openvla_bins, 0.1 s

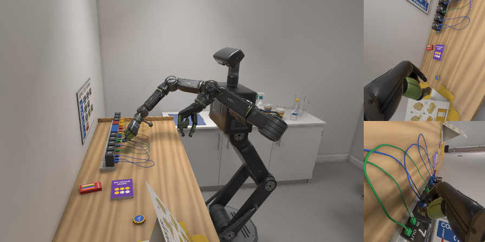R -367 123 1676, -72 69 9, 26 39 -88, 2, tips 15 34 125, 16 58 126, 7 45 63, -10 43 56, -22 42 50. L 21 56 1132, -6 99 -10, 96 3 -26, 8, tips 16 -30 125, 15 -62 126, 6 -43 74, -10 -40 66, -21 -39 59. Base. Camera 781, 3 -94 -35

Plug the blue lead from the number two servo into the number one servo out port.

127 131 129 130 125 127 0 128 128 128 128 128 128 128 128 128 128 128 128 128 128 128 128 128 128 128 128 128 21 128 128 128 128 128 128 128 128 128 128 128 128 128 128 128 128 128 128
